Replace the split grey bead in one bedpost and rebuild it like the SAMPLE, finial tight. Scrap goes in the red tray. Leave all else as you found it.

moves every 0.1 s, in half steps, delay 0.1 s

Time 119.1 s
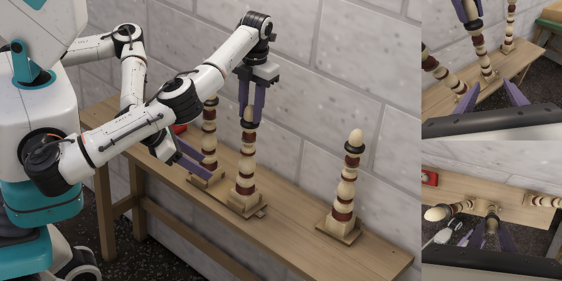C537 R531739598500600500569500428034e488689539 L503770583569569520528500404068e447709643

R502500500500618500500
R502500500500618500500
R502500500500618500500
R502500500500618500500
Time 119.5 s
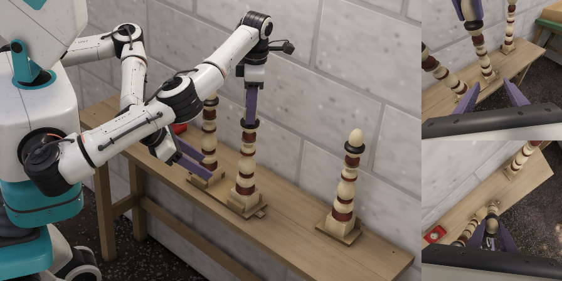C537 R531739598499600500488500401034e488688538 L503770583569569520528500404068e447709643

R502500500500618500500
R502500500500620500500
R502500500500620500500
R502500500500618500500
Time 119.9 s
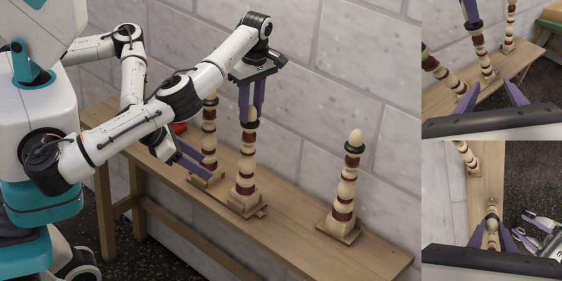C537 R531739598500600501415500448034e488687538 L503770583569569520528500404068e447709643

R502500498500618500500e496488500
R502500498500610500510
R500500498500568500500
R500500498500524500500
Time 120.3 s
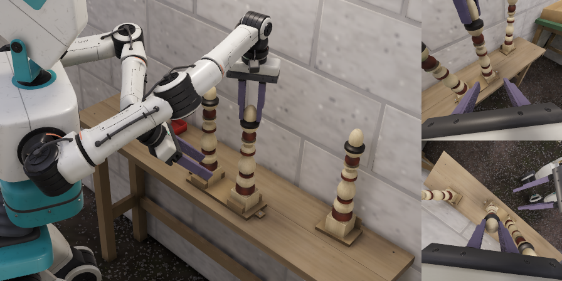C537 R531739598500600501404500527034e487685538 L503770583569569520528500404068e447709643

hold
hold
hold
R500500502500492500500
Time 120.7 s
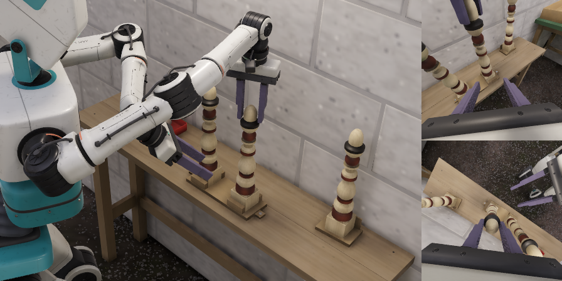C537 R531739598501600501405500531044e487685538 L503770583569569520528500404068e447709643

R500500502500452500500
R500502500500406500500
R500502500500386500500
R500500500498384500500
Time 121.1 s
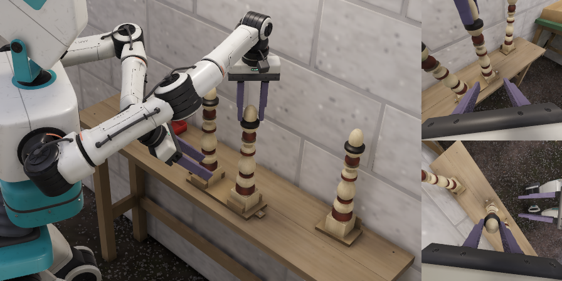C537 R531740598500600501401500484044e487686538 L503770583569569520528500404068e447709643

R500500500498384500500
R500500500500382500500
R500500498500382500500
R500500500500384500500
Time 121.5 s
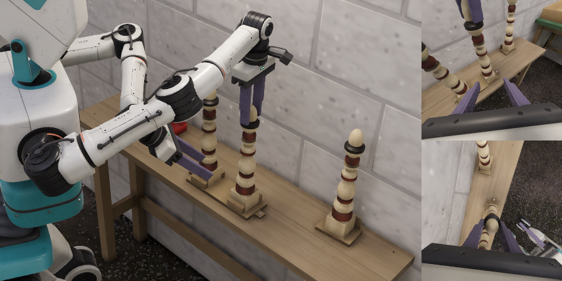C537 R531739598500600500450500414044e488687539 L503770583569569520528500404068e447709643

R500500500500384500500
R500500500500382500500
R500500500500382500500
R500500500502384500500
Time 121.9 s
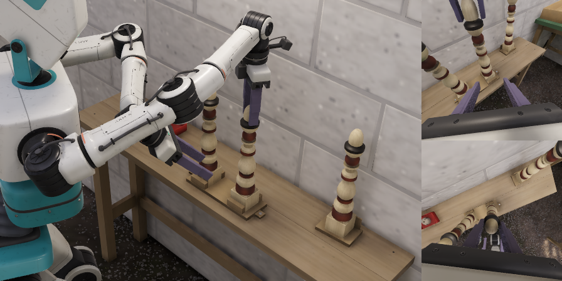C537 R531739598500600500535500406044e488689539 L503770583569569520528500404068e447709643

R500500500500384500500
R500500500500384500500
R500500502500382500500
R500500500500382500500
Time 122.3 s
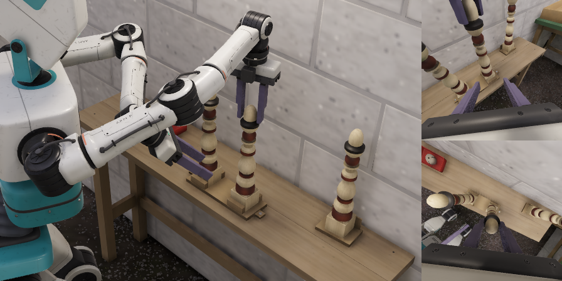C537 R531739598500600500594500467044e489690539 L503770583569569520528500404068e447709643

R500500500500384500500
R500502500500384500500
R500500500500382500500
R500500500500382500500
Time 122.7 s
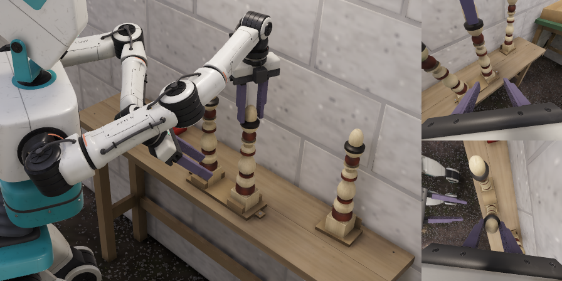C537 R531740598500600500590500543044e489691538 L503770583569569520528500404068e447709643

R500500500500384500500
R500500500500384500500
R500500500498384500500
R500500500498382500500
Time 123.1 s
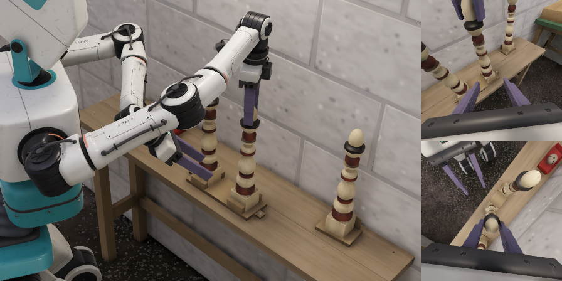C537 R531739598500600500514500599044e490691538 L503770583569569520528500404068e447709643

R500500500500382500500
R500500500500392500479
R500500500500432500500
Re498494500
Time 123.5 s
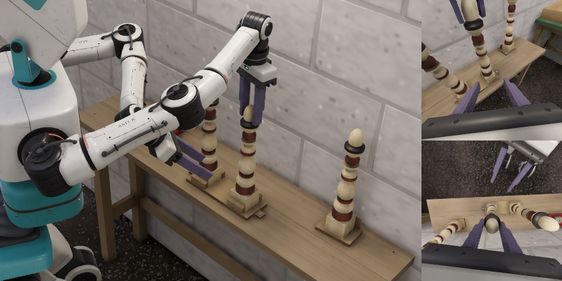C537 R531739598500600500437500578044e490692538 L503770583569569520528500404068e447709643

hold
R500500500500500500500
hold
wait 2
R500500500500550500500
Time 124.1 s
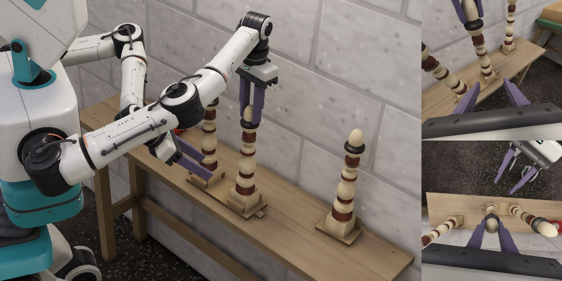C537 R531740598500600500434500575035e490691538 L503770583569569520528500404068e447709643

R500500500500598500500
R500500500500616500500
R500500500500616500500
R500500500500616500500
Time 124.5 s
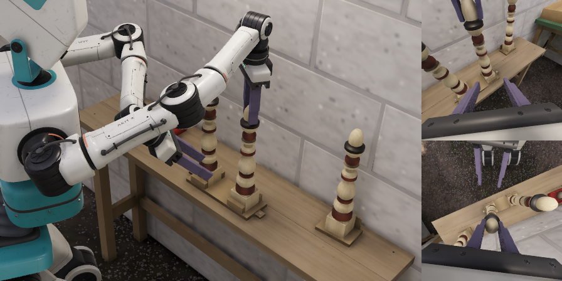C537 R531740598500600500486500599035e490691538 L503770583569569520528500404068e447709643

R500500500500618500500
R500500500500618500500
R500500500500618500500
R500500500500618500500
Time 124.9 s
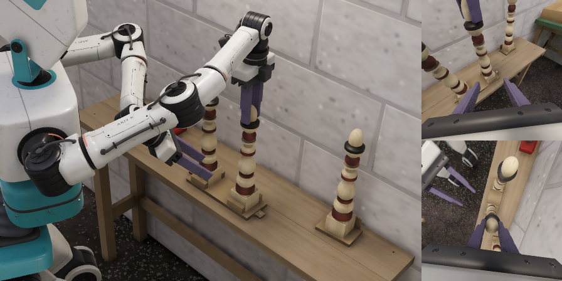C537 R531740598500600500568500574035e489691538 L503770583569569520528500404068e447709643

R500500500500616500500
R500500500500616500500
R500500500500618500500
R500500500500618500500e496490502
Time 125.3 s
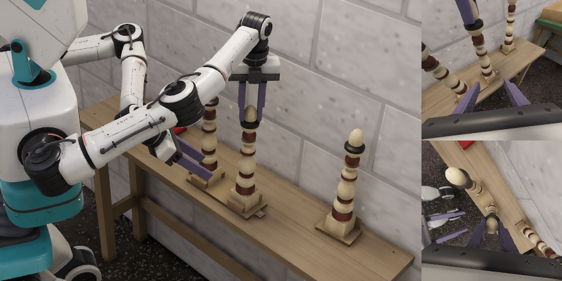C537 R531740598500600500600500495035e489690538 L503770583569569520528500404068e447709643

R500500500500616500500
R500500500500616500500
R502500500500618500500
R502500500500618500500
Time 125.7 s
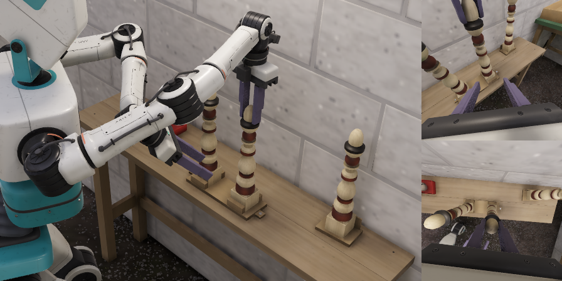C537 R531740598500600500559500419035e489689538 L503770583569569520528500404068e447709643

R502500500500618500500
R502500500500618500500
R502500500500618500500
R502500500500616500500
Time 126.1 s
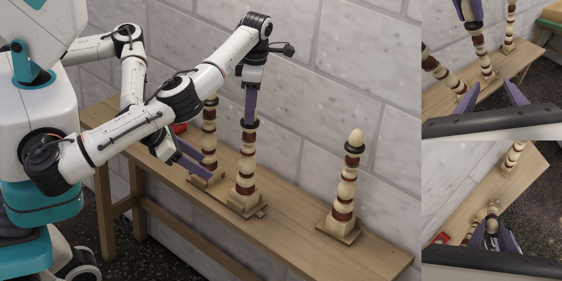C537 R531740598500600500475500403035e488688538 L503770583569569520528500404068e447709643

R502500500500616500500
R502500500500618500500
R502500500500618500500
R502500500500618500500
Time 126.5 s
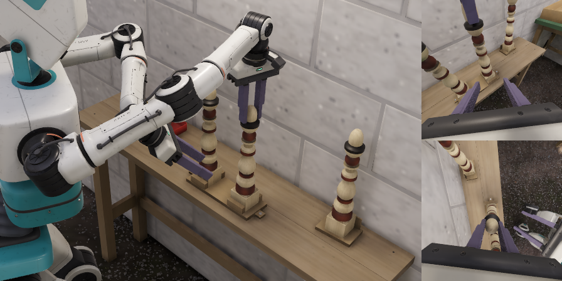C537 R531740598500600500409500458035e488687538 L503770583569569520528500404068e447709643

R502500500500612500500e494488501
R500500500500454500500
hold
hold
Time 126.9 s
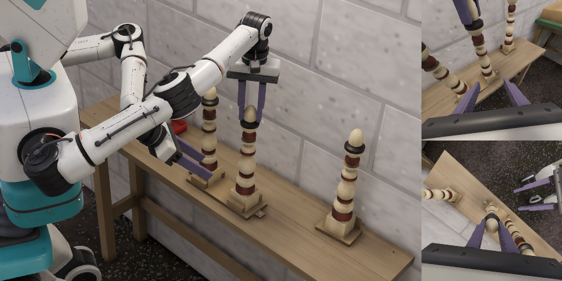C537 R531740598500600500400500505035e487686538 L503770583569569520528500404068e447709643

hold
hold
R500500500500500500529
hold
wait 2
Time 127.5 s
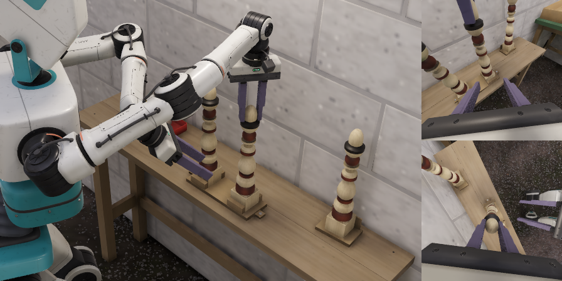C537 R531740598500600500402500480035e487686538 L503770583569569520528500404068e447709643

hold
hold
R500492500
R500480500
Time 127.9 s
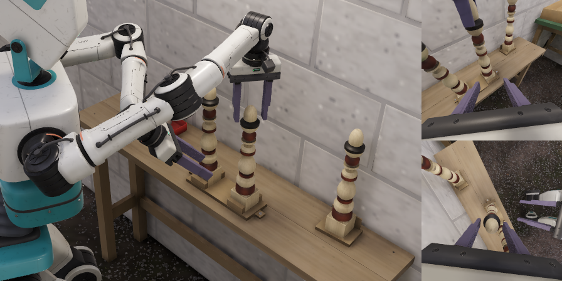C537 R531740598500600500402500481064e487686538 L503770583569569520528500404068e447709643

R500462500
R500446500
R499446490
R500460474500500498500
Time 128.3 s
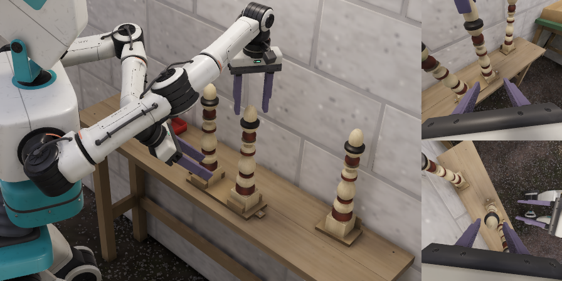C537 R531732598499600501402500481064e485684542 L503770583569569520528500404068e447709643

R502478448
R497494422502502500500
R489508413
R479516417
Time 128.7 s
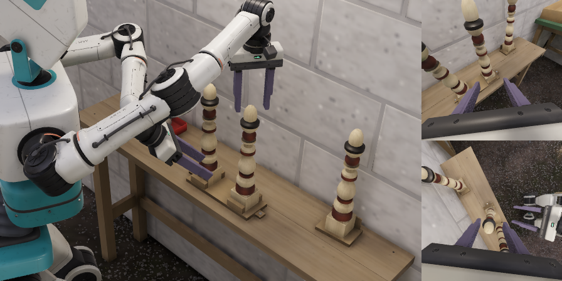C537 R531726587501600501402501481064e487679528 L503770583569569520528500404068e447709643

R476516436498498502500
R482512455
R490506473498498500500
hold
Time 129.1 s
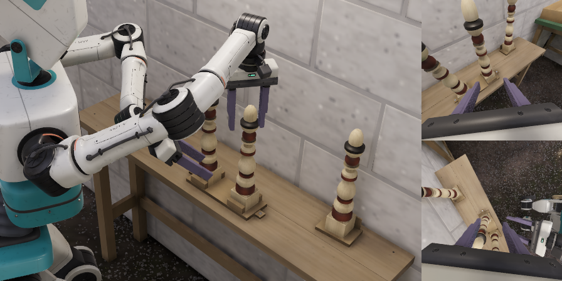C537 R527729573500600501402501481064e489678509 L503770583569569520527500404068e447709643

hold
hold
R500502500
hold
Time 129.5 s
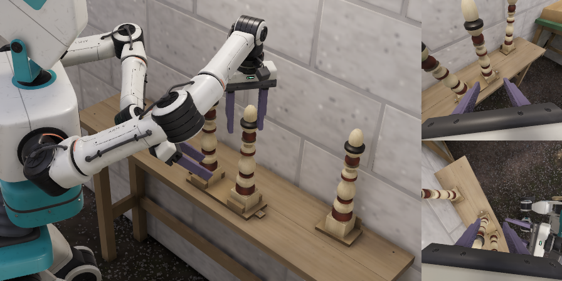C537 R526730571501600501402501480064e489678507 L503770583569569520528500404068e447709643

hold
hold
hold
hold
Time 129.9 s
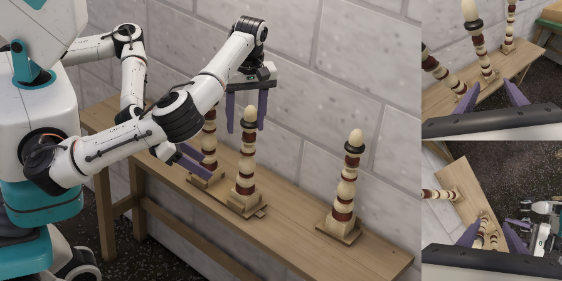C537 R526730571501600501402501480064e489678507 L503770583569569520528500404068e447709643

hold
hold
hold
hold
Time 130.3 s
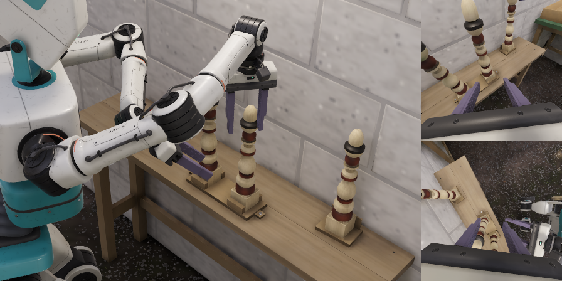C537 R526730571501600501402501480064e489678507 L503770583569569520528500404068e447709643

done
